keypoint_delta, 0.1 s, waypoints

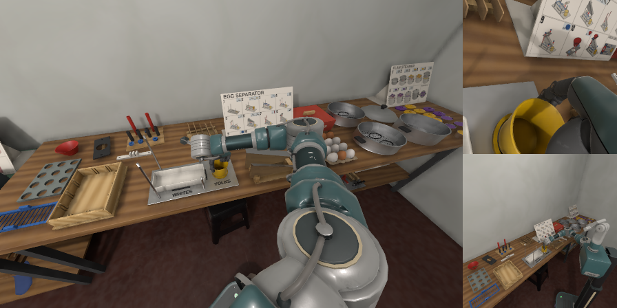R -60 546 474, 0 100 -1, 51 1 86, 74, tips 16 5 124, 24 94 126, 7 94 125, -10 43 55, -22 42 51. Base. Head -44 45. Camera 620, 0 71 70, 100 0 0

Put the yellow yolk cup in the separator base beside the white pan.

R499508500508500513494499489t500518500i499490501m500490499r501499500l500500500 B500500500 E501500
